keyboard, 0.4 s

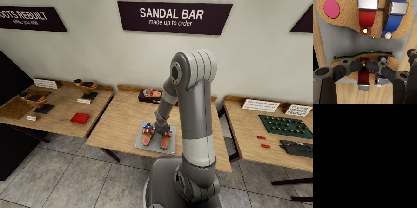R 35 814 372, 0 100 0, 17 0 99, 6, tips 0 -17 159, 30 105 171, 0 12 161, -30 106 171. Base. Camera 1702, 0 76 65, 100 0 0

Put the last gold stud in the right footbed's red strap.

> f9 x6
